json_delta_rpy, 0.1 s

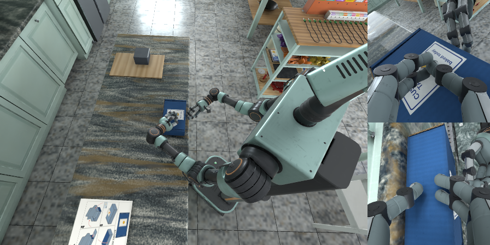R 477 -31 933, 15 95 -26, 26 22 94, 15, tips 0 -16 146, 12 15 146, -12 16 146. L 534 50 988, 15 -90 -41, -92 2 -38, 0, tips 0 5 145, 12 -3 146, -12 -5 146. Base. Camera 176 419 1910, 28 -36 -89, -75 -66 3

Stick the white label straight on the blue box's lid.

{"right": {"position": {"x": 0.4, "y": 0.4, "z": -0.2}}, "left": {"position": {"x": 8.6, "y": 9.4, "z": -3.8}}}
